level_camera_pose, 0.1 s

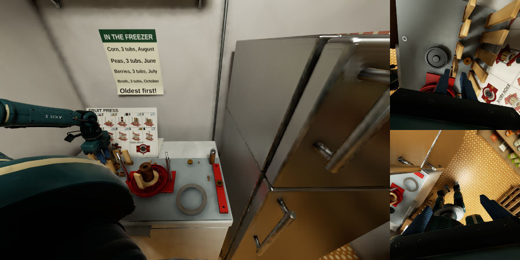R 288 70 22, -1 100 0, 77 1 -64, 110. L -418 445 434, 0 100 0, -1 0 100, 25. Base. Head 34 34. Camera 586, 0 55 83, 100 0 0
R572518255499600500577501436110 L396611358500600500499500600025 B500500500 E500500

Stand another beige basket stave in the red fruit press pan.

L396612358500600500499500600025 E499500
